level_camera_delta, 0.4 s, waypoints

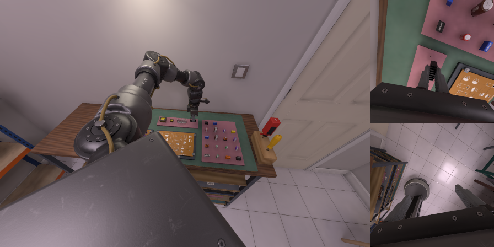R 585 304 -203, 0 100 0, 59 0 -81, 110. L 56 613 626, 0 100 0, 2 0 -100, 14. Base. Head 54 47. Camera 689, 0 73 69, 100 0 0

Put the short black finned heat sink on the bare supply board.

R500500500 L474490440499420501486 B500500500 E499500
